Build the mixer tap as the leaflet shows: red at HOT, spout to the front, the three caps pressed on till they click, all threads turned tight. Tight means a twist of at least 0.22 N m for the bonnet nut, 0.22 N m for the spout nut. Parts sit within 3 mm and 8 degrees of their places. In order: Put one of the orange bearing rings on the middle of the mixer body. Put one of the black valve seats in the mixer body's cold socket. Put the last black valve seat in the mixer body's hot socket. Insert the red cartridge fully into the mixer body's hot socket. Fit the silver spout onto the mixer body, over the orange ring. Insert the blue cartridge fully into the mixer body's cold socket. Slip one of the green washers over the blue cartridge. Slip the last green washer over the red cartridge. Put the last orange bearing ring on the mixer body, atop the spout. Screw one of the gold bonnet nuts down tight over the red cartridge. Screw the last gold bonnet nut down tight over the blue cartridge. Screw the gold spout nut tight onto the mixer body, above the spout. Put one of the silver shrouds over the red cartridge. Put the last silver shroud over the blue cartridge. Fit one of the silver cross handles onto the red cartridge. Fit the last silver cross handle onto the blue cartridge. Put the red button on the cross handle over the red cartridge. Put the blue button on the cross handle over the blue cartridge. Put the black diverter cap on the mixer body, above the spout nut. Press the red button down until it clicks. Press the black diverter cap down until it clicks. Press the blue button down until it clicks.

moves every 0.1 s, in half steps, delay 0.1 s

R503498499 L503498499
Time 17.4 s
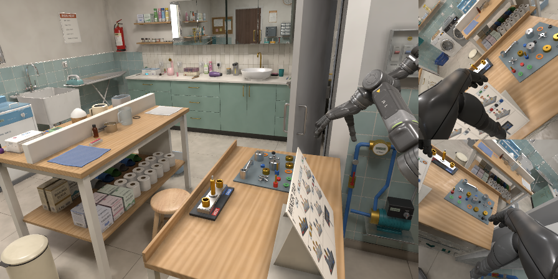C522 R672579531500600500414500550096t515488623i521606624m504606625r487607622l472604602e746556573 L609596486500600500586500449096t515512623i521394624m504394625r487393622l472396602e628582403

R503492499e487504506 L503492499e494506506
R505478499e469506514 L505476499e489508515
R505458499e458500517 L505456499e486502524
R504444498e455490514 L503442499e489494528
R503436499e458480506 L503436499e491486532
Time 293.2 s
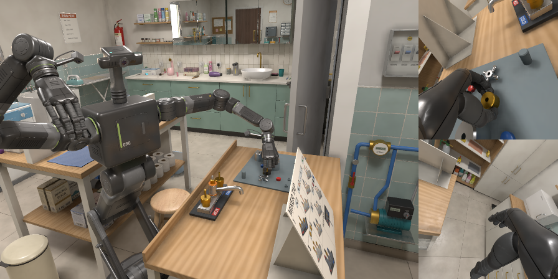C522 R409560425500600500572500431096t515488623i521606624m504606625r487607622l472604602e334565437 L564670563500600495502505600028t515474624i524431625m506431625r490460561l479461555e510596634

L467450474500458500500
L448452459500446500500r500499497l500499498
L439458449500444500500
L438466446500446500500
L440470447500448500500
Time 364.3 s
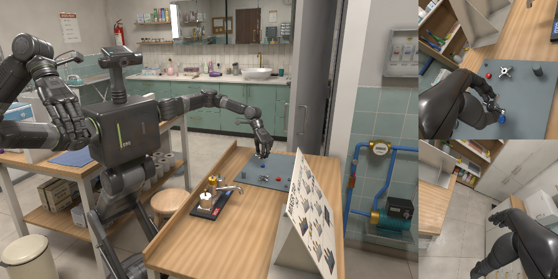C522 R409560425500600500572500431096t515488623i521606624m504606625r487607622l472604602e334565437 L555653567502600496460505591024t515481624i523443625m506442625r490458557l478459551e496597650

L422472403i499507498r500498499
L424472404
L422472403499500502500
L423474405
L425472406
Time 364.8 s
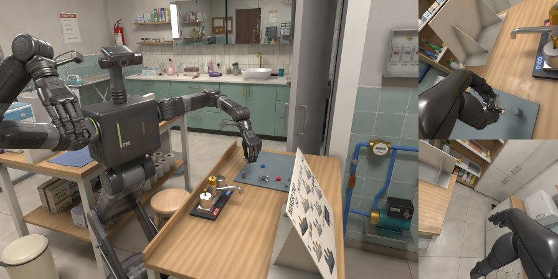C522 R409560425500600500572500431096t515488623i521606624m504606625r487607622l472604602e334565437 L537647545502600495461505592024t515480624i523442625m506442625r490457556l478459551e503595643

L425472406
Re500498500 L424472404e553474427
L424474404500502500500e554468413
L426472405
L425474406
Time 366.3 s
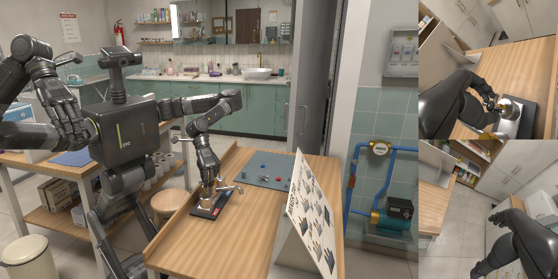C522 R409560424500600500572500431096t515488623i521606624m504606625r487607622l472604602e334565437 L491644488502600496461505592024t515480624i523442625m506442625r490457556l478459551e524585579

hold
L501498503500502500500
hold
hold
hold
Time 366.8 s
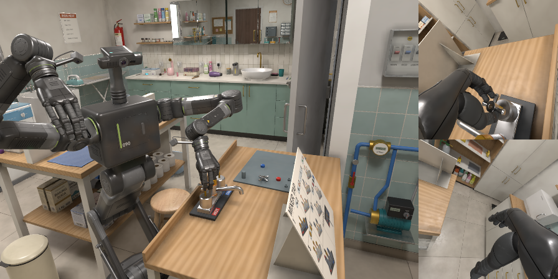C522 R409560424500600500572500431096t515488623i521606624m504606625r487607622l472604602e334565437 L491644488502600496462505592024t514481624i523442625m506442625r490457556l478459551e524585579

hold
hold
L501496505
hold
L501498505
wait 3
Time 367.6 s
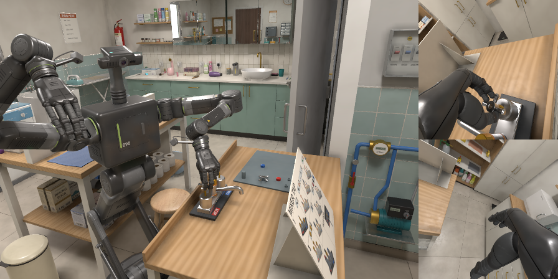C522 R409560424500600500572500431096t515488623i521606624m504606625r487607622l472604602e334565437 L491644488502600496462505592024t514481624i523442625m506442625r490457556l478459551e524585580

L501500498497498501500
L500502496495498501500e500500500
L500506493494498503500
L500510496495498501500
L500522500
L501530503
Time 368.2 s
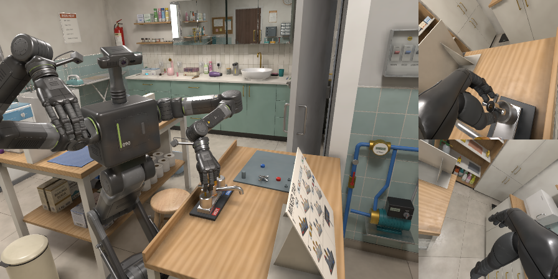C522 R409560424500600500572500431096t515488623i521606624m504606625r487607622l472604602e333565437 L491646487501600492461508592024t514481624i523442625m506442625r490457556l478459551e524587580

L501532503
L501528503
hold
hold
L501498503
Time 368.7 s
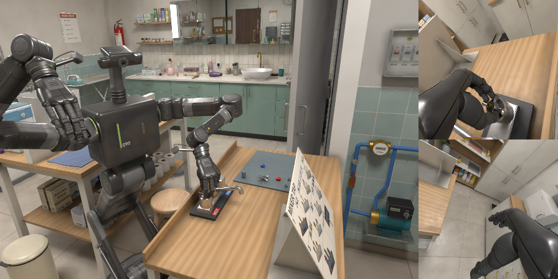C522 R409560424500600500572500431096t515488623i521606624m504606625r487607622l472604602e333565437 L491652487501600492460508592024t514481624i523442625m506442625r490457556l478459551e524591579

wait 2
Lt500491499i500504499m500505498
Lt500501500i500501500m500501500
L501496503i500499500m500499500
Lt500501500i500498500m500498500
Lt500501500i500498500m500498500
L499494502t500502500i500497500m500497500
L499480502t500506499i500486499m499487499r500502503l500501501
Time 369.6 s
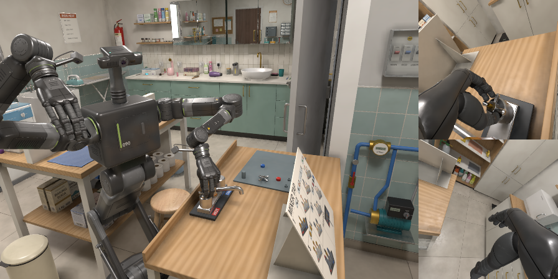C522 R409560424500600500572500431096t515488623i521606624m504606625r487607622l472604602e333565437 L491652487501600492460508591029t514483625i523440626m506439626r490457556l478459551e524590579

L500462500500498500500t501510500i500479500m500480499r500501503l501502505
L501434503500490500500t501507500i500483500m500484500r500502507l500501504e498458499
Re504504498 L507416508500482500500t501502500i500492500r500500504l500501503e495446501
L530426529500474500500t500497500r500500502l500500502
L557456553502468501500t500496500r500500502
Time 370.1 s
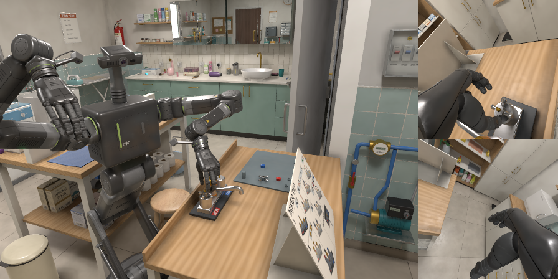C522 R409560424500600500572500431096t515488623i521606624m504606625r487607622l472604602e334565437 L492639487502600492454508588056t515491624i523420625m506420625r490459562l478460556e523582581

L578490572502466501500t500496500l501500502
L587512582502470501500t500498500r500500502
L587524582502472501500r500500502l500500502e496516592
L588526580503472499500l500500502
L586524579503472499500r500501501
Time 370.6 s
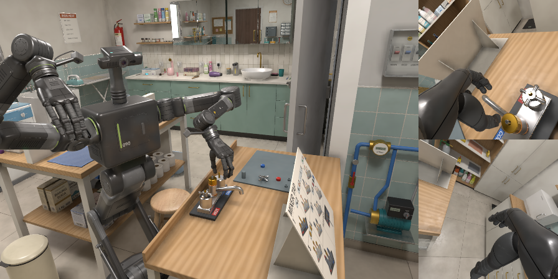C522 R409560425500600500572500431096t515488623i521606624m504606625r487607622l472604602e334565437 L512639506503600494431507572053t515487624i523420625m506419626r490459565l478461559e523585601

L586526579503472499500r500501501
L586524579500474500500
L586524579500472500500
L588526580503472499500e477514568
L586526579503472499500e476508558
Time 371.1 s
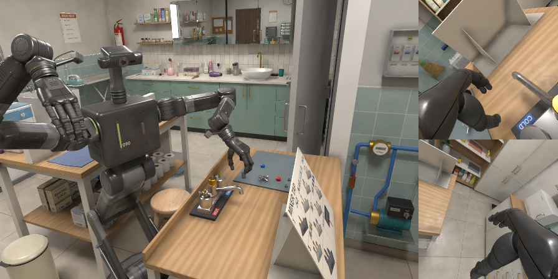C522 R409560425500600500572500431096t515488623i521606624m504606625r487607622l472604602e334565437 L531645523504600495418506557053t515487624i523420625m506419626r490460566l478461559e518590620

L587524577503472499500
L585524576500472500500
L582524574503474499500
L577522571501476498500
L561516555501480498500
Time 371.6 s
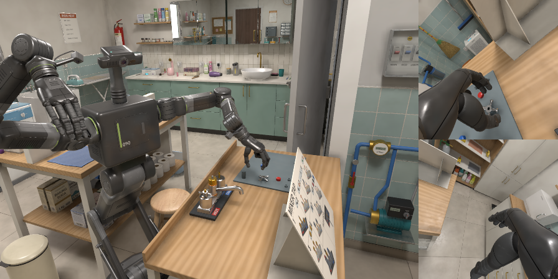C522 R409560425500600500572500431096t515488623i521606624m504606625r487607622l472604602e334565437 L552652543505600498407505536053t515487624i523420625m506419626r490460566l478461559e513593630

L543510538500486500500
L521504519
hold
hold
hold
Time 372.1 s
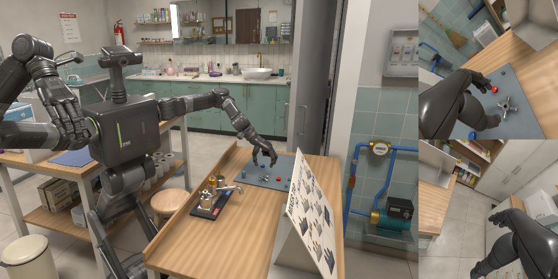C522 R409560425500600500572500431096t515488623i521606624m504606625r487607622l472604602e334565437 L558653548505600498405505531053t515487624i523420625m506419626r490460566l478461559e511593632

hold
hold
L499500497
L499500495
hold
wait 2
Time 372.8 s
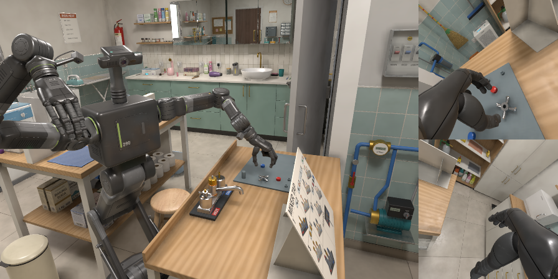C522 R409560425500600500572500431096t515488623i521606624m504606625r487607622l472604602e334565437 L558653548505600498405505531053t515487624i523420625m506419626r490460566l478461559e512593632

L498510499
L498524499
L499546497
L500558496
L500562496
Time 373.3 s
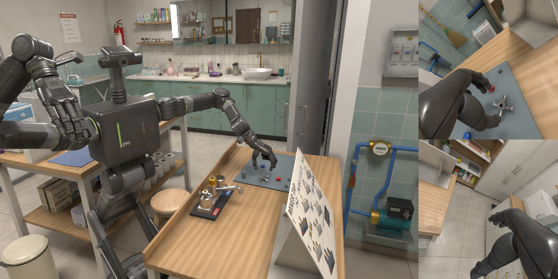C522 R409560425500600500572500431096t515488623i521606624m504606625r487607622l472604602e334565437 L558661547505600499405505531053t515487624i523420625m506419626r490460566l478461559e513595630

L499554497
L498542499e508504486
L498528499
L500512500
hold
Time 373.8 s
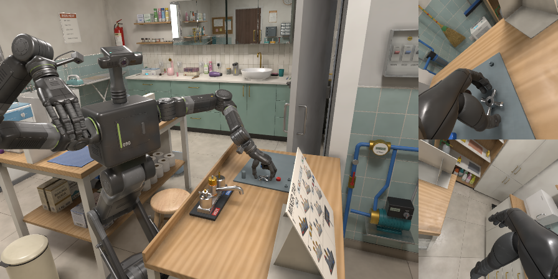C522 R409560425500600500572500431096t515488623i521606624m504606625r487607622l472604602e334565437 L558670547505600498405505531053t515487624i523420625m506419626r490460566l478461559e514596628

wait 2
L500500500t500495500i501505500m500505500
hold
Lt500495500i500505500m500505500
Lt500495500i500505500m500505500
Lt500496500i500505500m500505500
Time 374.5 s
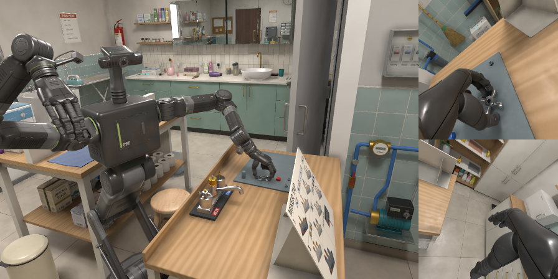C522 R409560425500600500572500431096t515488623i521606624m504606625r487607622l472604602e334565437 L557670547505600498405505531043t515484624i524425625m506426626r490460566l478461559e514596628

Lt500495500i500505500m500505500
Lt500495500i500505500m500506500
Lt500495500i500505500m500506500
Lt500494500i500505500m500506500
Lt500494500i500505500m500506500
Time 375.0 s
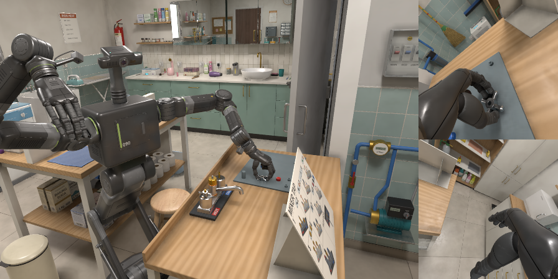C522 R409560425500600500572500431096t515488623i521606624m504606625r487607622l472604602e334565437 L558670547505600498405505531032t515480625i524432625m506433626r490460566l478461559e514596628

Lt500494500i500505500m500506500
Lt500495499i500502500m500502499
Lt501488497i499504498m500504497r500500498l501500498
Lt501481495i499506497m500506496r500500497
L500492500t502481495i499508498m500507497l501500497
L500476500500502500500t501482495i499508498m500508497r500500497
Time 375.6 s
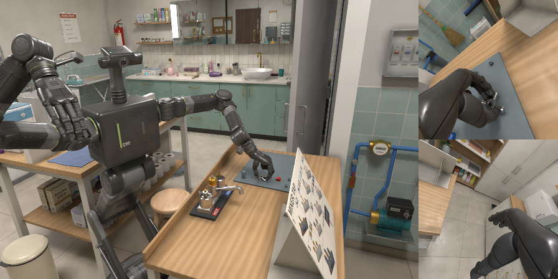C522 R409560425500600500572500431096t515488623i521606624m504606625r487607622l472604602e334565437 L557670547505600498405505531025t515476624i523436625m506437625r490460564l479461558e514596628

L490458494500510500500t501483496r500500497l500500498
L470448488500522500500m499509497r500500497l500500498
L443444474500532500500r500500497l500500498
L421444464500538500500
L408450459500542500500r500499497l500499498
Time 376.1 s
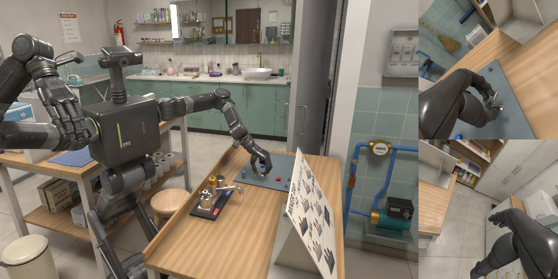C522 R409560425500600500572500431096t515488623i521606624m504606625r487607622l472604602e334565437 L549659543505600498412505547023t515475624i523436625m507437625r490460559l479460554e512594632

L403452456500544500500
L405454457500542500500
L405452457500542500500r499499499l500499498
L403452456500542500500e511484485
L403454456501542503500e514482480
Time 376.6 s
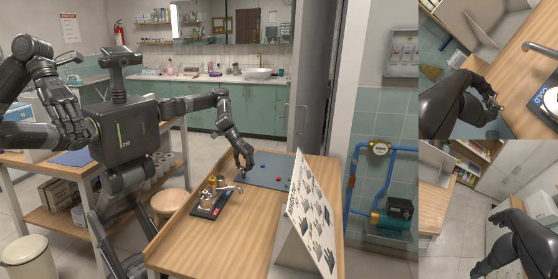C522 R409560425500600500572500431096t515488623i521606624m504606625r487607622l472604602e334565437 L528649534504600496431506572023t515475624i523436625m507437625r490459557l478459552e512593632

Re500500500 L406458458501542503500r500499499e516478472
L410466460499540502500
L427482467500536500500
L449502476500528500500
L473514487500518500500
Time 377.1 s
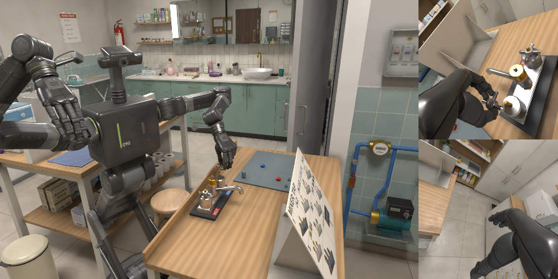C522 R408560425500600500572500431096t515488623i521606624m504606625r487607622l472604602e334565437 L508642524503600496457505590023t515475624i523436625m507437625r490458556l478459551e515589625

L489512496499508502500
hold
hold
hold
hold
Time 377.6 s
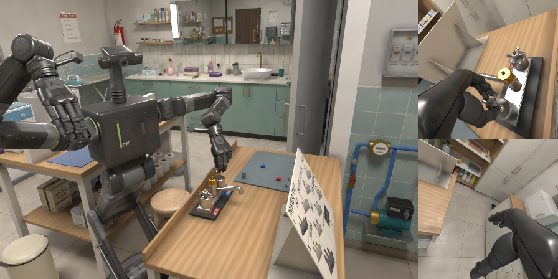C522 R409560425500600500572500431096t515488623i521606624m504606625r487607622l472604602e334565437 L506644523502600495462505592023t515475624i523436625m507437625r490458556l478459551e516590625

hold
L503498499
hold
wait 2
L499502502496500500500
L496506502491500500500
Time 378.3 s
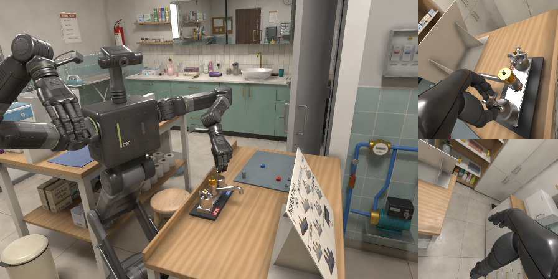C522 R409560425500600500572500431096t515488623i521606624m504606625r487607622l472604602e334565437 L506644523502600495462506592023t515475624i523436625m507437625r490458556l478459551e515590625

L496512502
L499514502
L500524500499500502500
L500532500
L500532500
